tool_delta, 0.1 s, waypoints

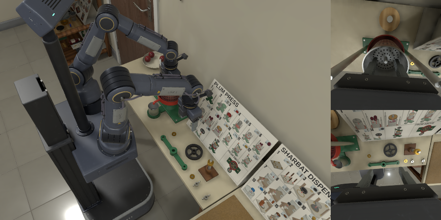R 93 994 742, 0 100 0, 52 0 -85, 74. L 19 1062 1037, 0 100 0, 52 0 -85, 49. Base. Camera 1236, -1 78 63, 100 1 0

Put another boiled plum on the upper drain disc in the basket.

R500499500500500499500 L500500499500500499502 B500500500
